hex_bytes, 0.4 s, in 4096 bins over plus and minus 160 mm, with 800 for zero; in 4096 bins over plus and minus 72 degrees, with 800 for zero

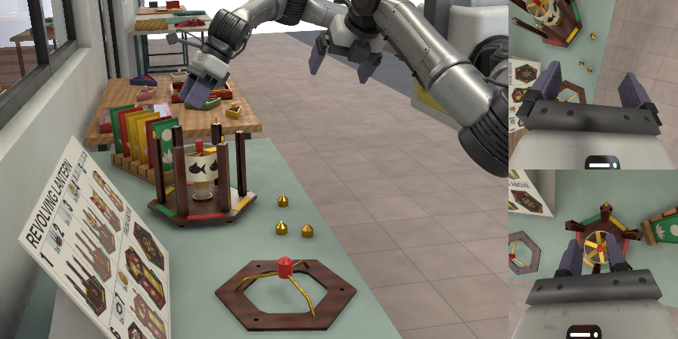R -151 279 1229, -52 82 -25, -42 0 91, 40. L 158 199 1095, -32 81 49, 95 24 21, 94. Base. Camera 548, -1 35 94, 100 3 0

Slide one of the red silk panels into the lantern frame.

80080080080080080092B800800800800800800000C477F7882
